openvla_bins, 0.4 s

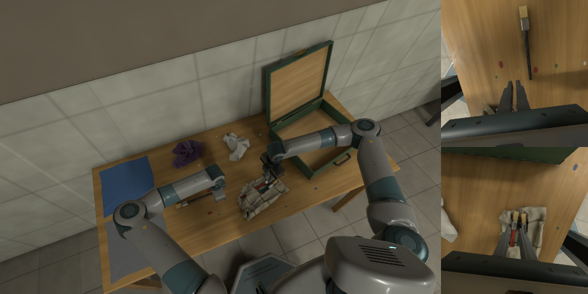R 244 158 1193, 4 54 84, 49 73 -49, 23. L -18 250 1150, 3 54 84, -36 -78 51, 9. Base. Camera 1168, -4 -54 -84

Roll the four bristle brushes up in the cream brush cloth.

117 137 131 128 128 128 46 187 129 131 127 130 127 0 128 128 128
